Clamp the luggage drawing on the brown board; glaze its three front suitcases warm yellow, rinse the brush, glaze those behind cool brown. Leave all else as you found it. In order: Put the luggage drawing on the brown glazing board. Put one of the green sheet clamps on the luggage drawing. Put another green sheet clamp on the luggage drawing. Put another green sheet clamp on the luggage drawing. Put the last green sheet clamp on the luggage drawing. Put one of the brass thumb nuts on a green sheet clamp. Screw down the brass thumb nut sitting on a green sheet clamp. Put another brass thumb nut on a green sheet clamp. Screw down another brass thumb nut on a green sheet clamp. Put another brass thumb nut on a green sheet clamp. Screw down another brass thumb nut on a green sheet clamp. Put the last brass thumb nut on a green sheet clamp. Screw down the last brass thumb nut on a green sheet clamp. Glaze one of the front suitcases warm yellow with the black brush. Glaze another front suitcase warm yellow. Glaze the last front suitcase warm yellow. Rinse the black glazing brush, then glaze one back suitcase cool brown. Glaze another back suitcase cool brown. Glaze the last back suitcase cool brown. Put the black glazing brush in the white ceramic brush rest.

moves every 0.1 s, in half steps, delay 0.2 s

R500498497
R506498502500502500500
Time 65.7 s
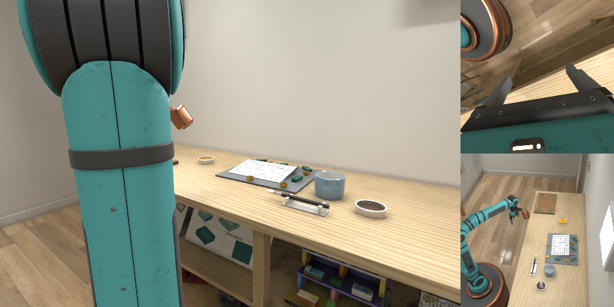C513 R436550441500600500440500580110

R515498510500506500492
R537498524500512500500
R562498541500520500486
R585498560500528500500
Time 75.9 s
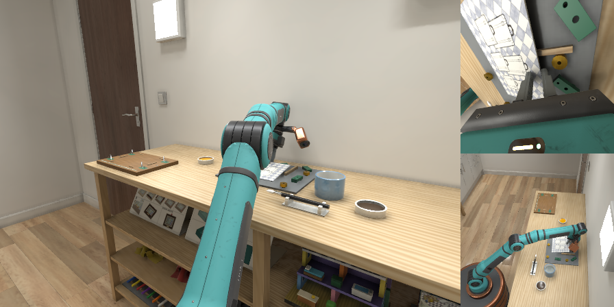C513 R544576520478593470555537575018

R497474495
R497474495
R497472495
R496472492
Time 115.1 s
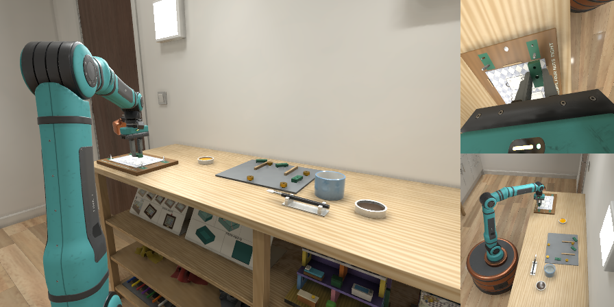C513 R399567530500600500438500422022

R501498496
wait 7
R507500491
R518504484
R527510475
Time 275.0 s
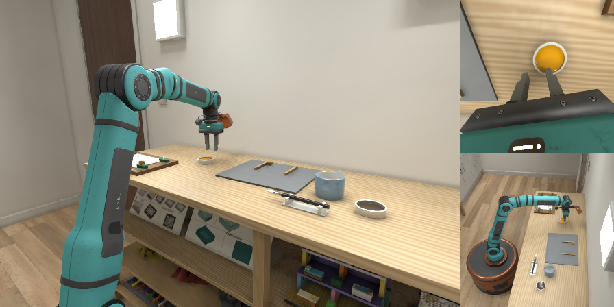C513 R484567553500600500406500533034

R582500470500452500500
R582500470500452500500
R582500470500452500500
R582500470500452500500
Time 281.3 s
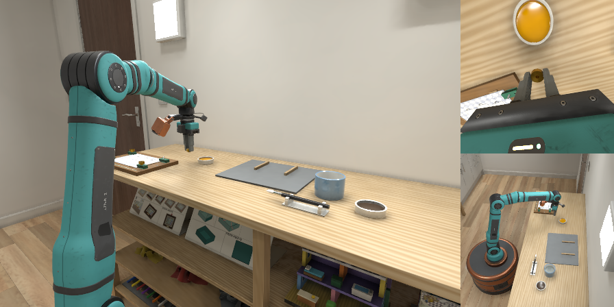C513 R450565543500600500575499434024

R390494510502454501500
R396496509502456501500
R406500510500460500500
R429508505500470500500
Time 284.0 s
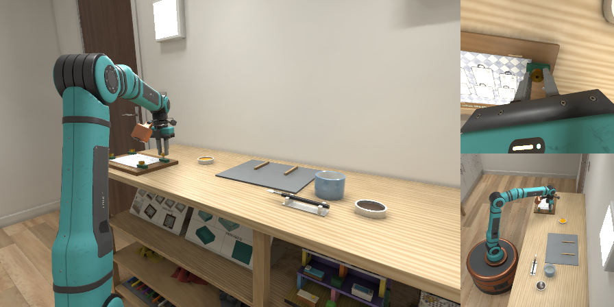C513 R423571549500600500595500470024

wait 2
R500500497
R500504497
R500508497
R500508497
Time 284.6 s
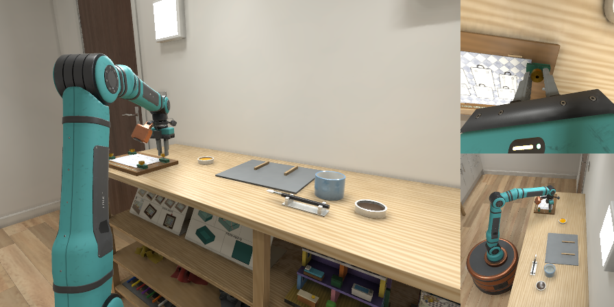C513 R423571549500600500595500470024

hold
R500500497500506500500
R500498497500544500500
R500498497500590500500
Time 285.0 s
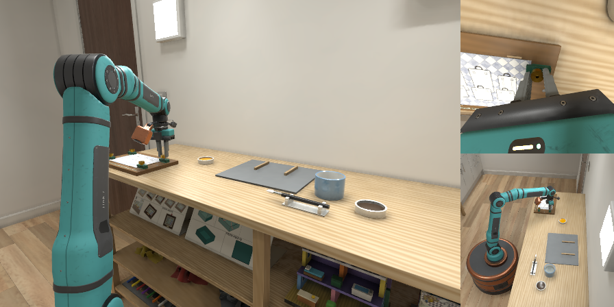C513 R423573549500600500595500470024

R500498497500624500500
R500498497502636501500
R500498497502640501500
R500498497500640500500
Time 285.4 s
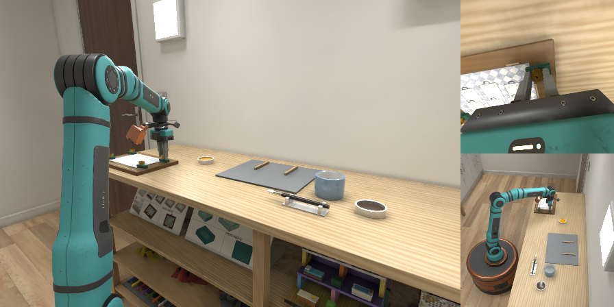C513 R423573549500600500569500427024

R500498497500642500500
R501498496501640498500
R500498497501640498500
R500498497501640498500
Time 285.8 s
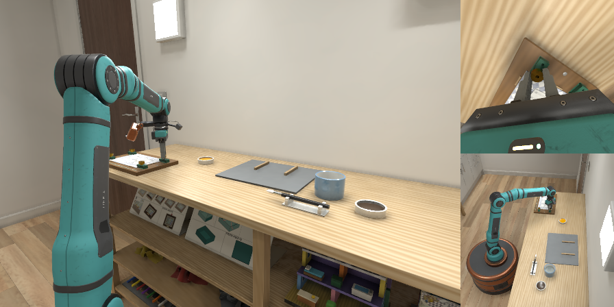C513 R423573549500600499494499400024

R500498497501642498500
R500498497501642498500
R500498497501642498500
R500498497501640498500
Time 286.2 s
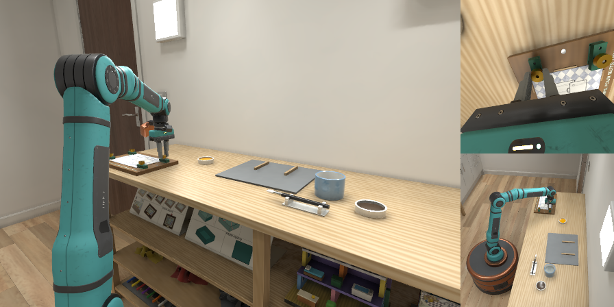C513 R423573549500600500423500436024

R500498497501640498500
R500498497498640499500
R500498497498642499500
R500498497498642499500
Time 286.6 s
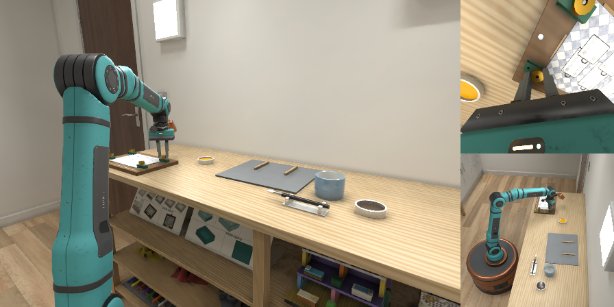C513 R423573549499600500401499513024

R500498497500642497500
R500498497498640499500
R500498497498640499500
R500498497498640499500
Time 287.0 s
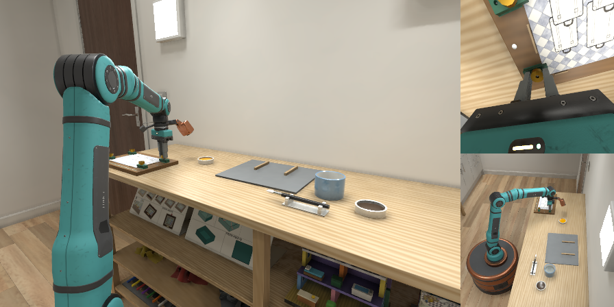C513 R423573549500600500443499582024

R500498497498642499500
R500498497498642499500
R500498497498642499500
R500498497500640500500
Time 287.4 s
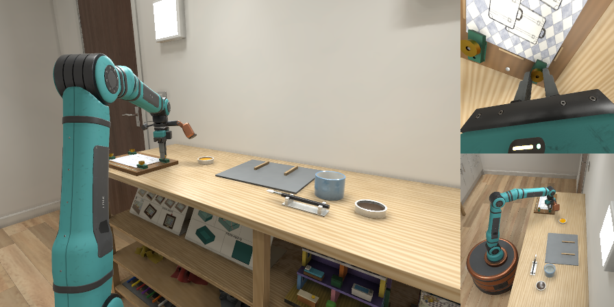C513 R423574549500600501521499598024

R500498497500640500500
R500498497500634500510
R500498497500596500500
hold
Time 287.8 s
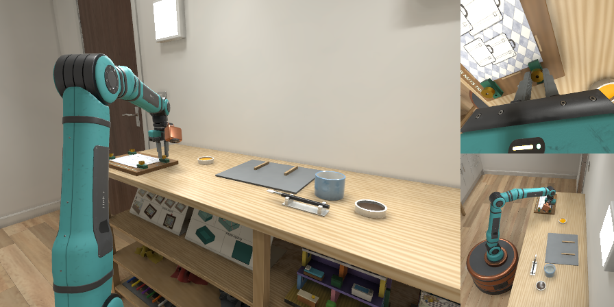C513 R423574549500600500586499552024

hold
R501496498499496502500
R500496497499456502500
R500496497500410500500
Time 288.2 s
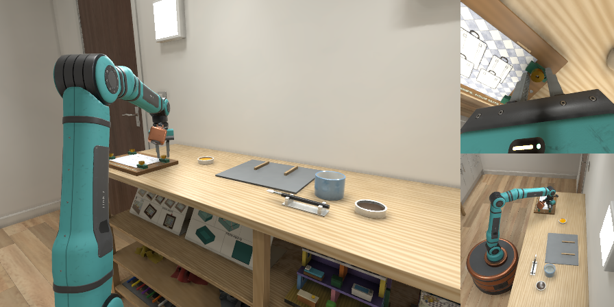C513 R423574549501600500598499522034

R500496497500376500500
R500496497500362500500
R500498497500360500500
R500498497502360501500
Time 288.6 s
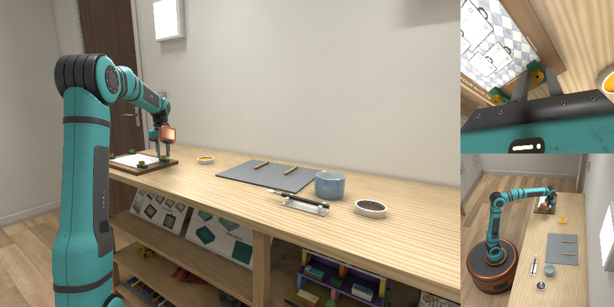C513 R423573549500600500575500566034

R500498497502358501500
R500496497502358501500
R500496497501358498500
R500496497501360498500
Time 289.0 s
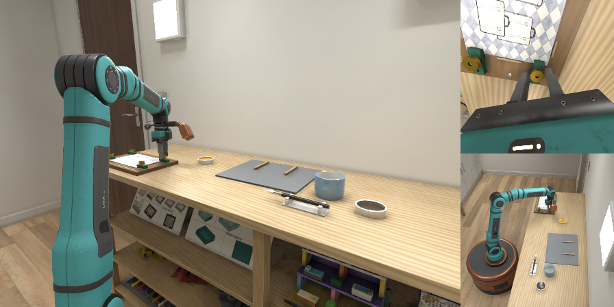C513 R423574549500600500503500600034

R500496497500360500500
R500498497500360500500
R500498497502360501500
R500498497502358501500
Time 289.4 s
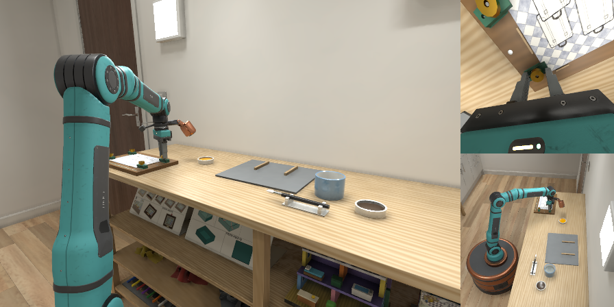C513 R423574549500600499429501570034

R500496497502358501500
R500496497500358500500
R500498497500360500500
R500498497499360502500
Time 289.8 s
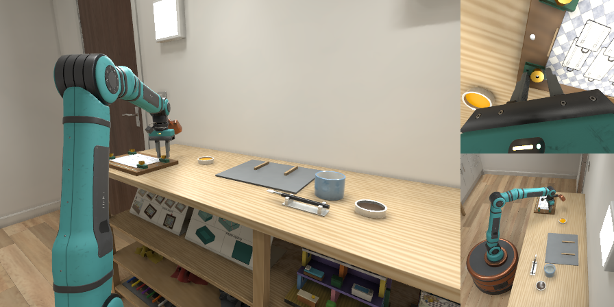C513 R423574549500600500400500495034

R500498497499360502500
R501496498499360502500
R500496497502360501500
R500496497502358501500
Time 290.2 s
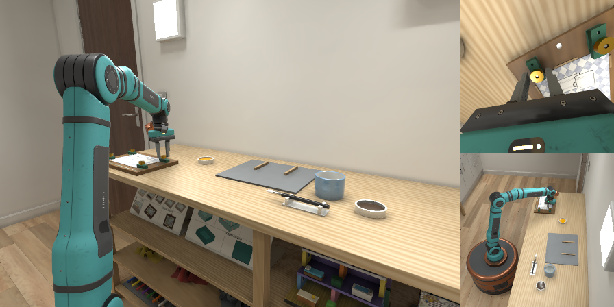C513 R423574549500600500436500424034

R500498497500358500500
R498498499500358500500
R498498499497360500500
R500496497497360500500
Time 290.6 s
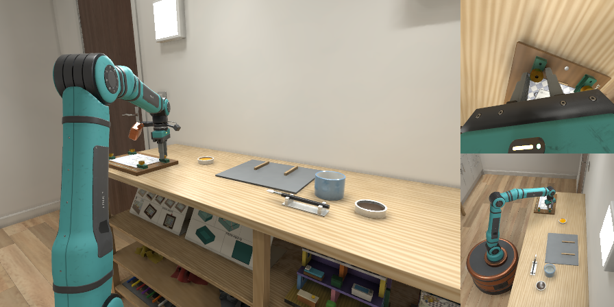C513 R423574548500600501513501401034

R500496497498360499500
R500496497500366500500
R500496497500404500500
hold
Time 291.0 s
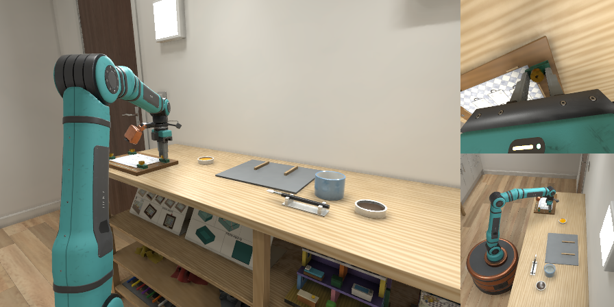C513 R423574549500600500581500441034

hold
R500498497500496500467
R500498497500500500500
hold
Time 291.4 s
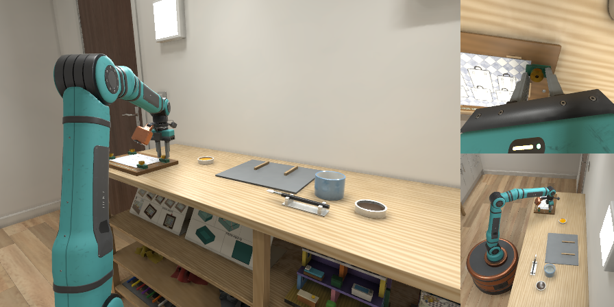C513 R423574549500600500595500470034

hold
hold
hold
R500498497500546500500
R500498497500592500500
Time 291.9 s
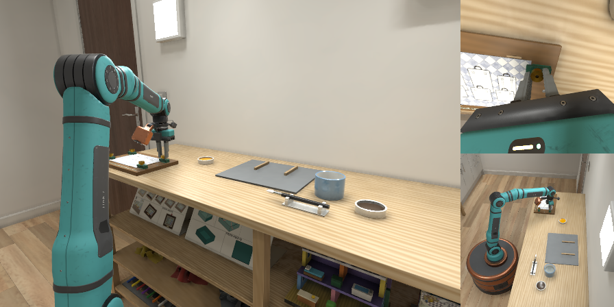C513 R423574549500600500595500470024

R500498497500628500500
R500498497500638500500
R500498497500640500500
R500498497500640500500
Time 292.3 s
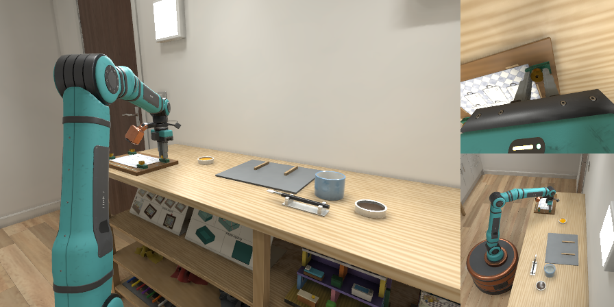C513 R423574549500600500561500421024

R500498497500640500500
R500498497500640500500
R500498497500640500500
R501498496500642500500
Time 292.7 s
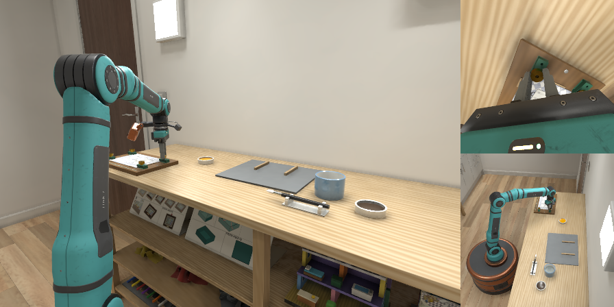C513 R423574549500600500484500401024

R501498496500642500500
R501498496500642500500
R501498496500640500500
R501498496500640500500
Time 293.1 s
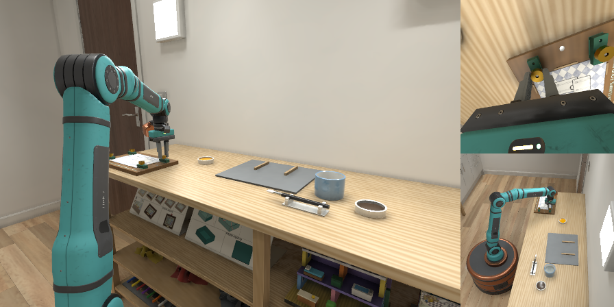C513 R423574549500600500417500445024

R501498496500640500500
R500498497500642500500
R500498497500642500500
R500498497500642500500
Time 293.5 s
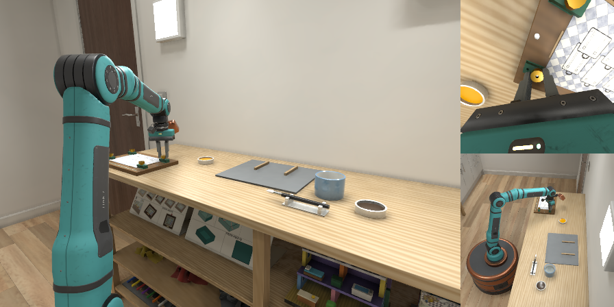C513 R423574549500600500403500523024

R500498497500640500500
R500498497500640500500
R500498497500640500500
R500498497500642500500
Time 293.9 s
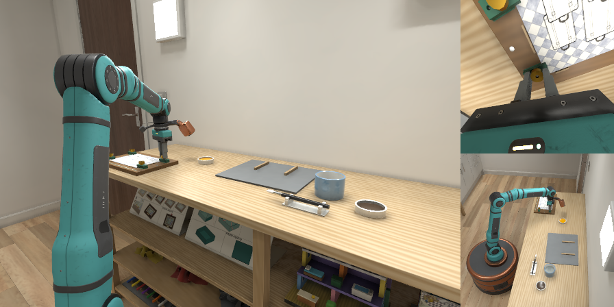C513 R423574549500600500451500587024

R500498497500642500500
R500498497500642500500
R500498497500640500500
R500498497500640500500
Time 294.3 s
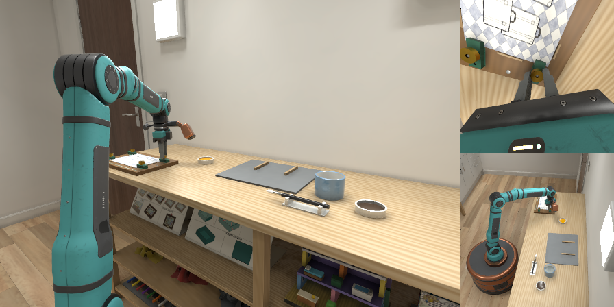C513 R423574549500600500521500598024

R500498497500640500500
R500498497500634500510
R500498497500596500500
hold
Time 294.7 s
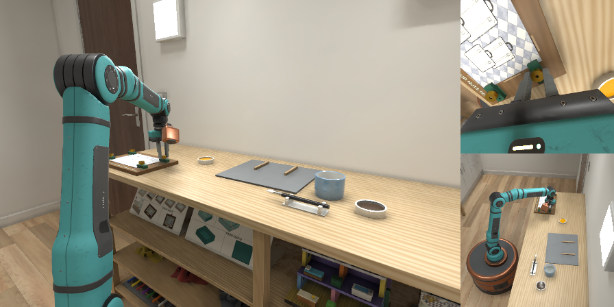C513 R423574549500600500590500543033

R500496497
R500496497500496500500
R500496497500456500500
R500496497500410500500
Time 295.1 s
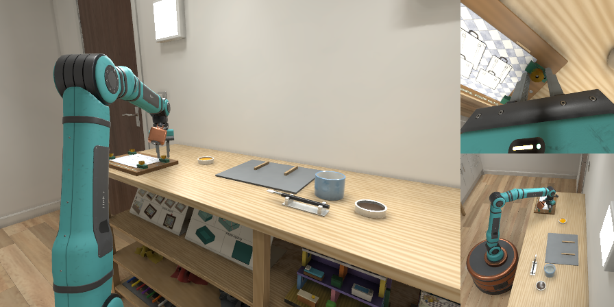C513 R423574549500600500597500522034

R500496497500376500500
R500496497500362500500
R498498499500360500500
R498498499500358500500
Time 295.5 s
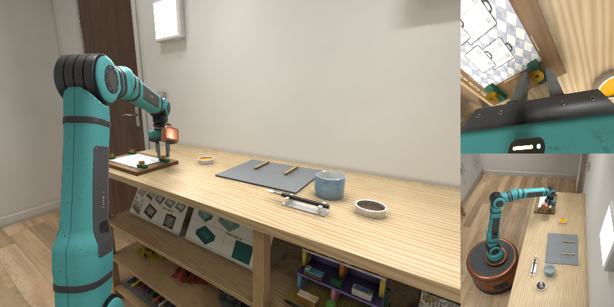C513 R423574549500600500568500573034

R500498497500358500500
R500496497500358500500
R500496497500360500500
R500496497502360501500
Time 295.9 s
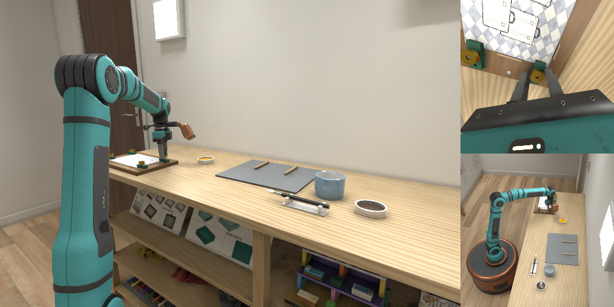C513 R423574549500600499492500600034

R500496497502360501500
R500496497502360501500
R500496497502360501500
R500498497500358500500
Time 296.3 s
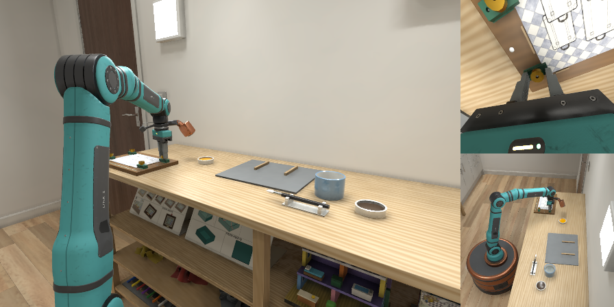C513 R423574549500600500422500562034

R500498497500358500500
R500498497502358501500
R500496497502360501500
R500496497502360501500
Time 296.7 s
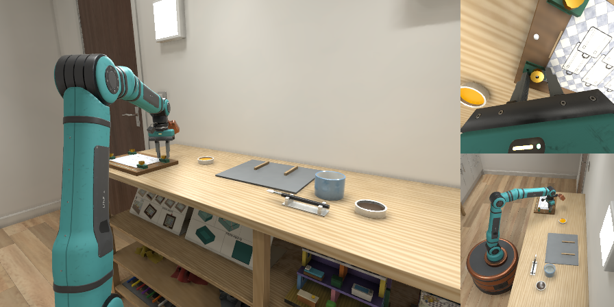C513 R423574549500600499400500495034

R500496497500360500500
R501498498500360500500
R501498498499360502500
R501498498499358502500
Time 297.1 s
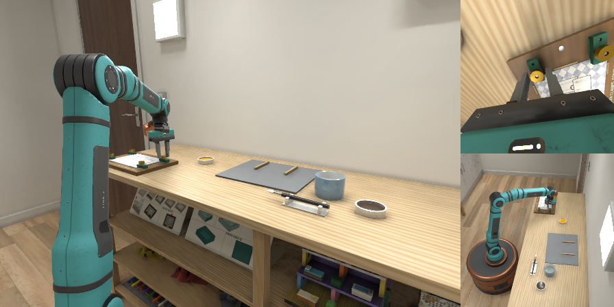C513 R423574549501600500444500417034

R500496497499358502500
R500496497500358500500
R500496497500360500500
R500498497500360500500
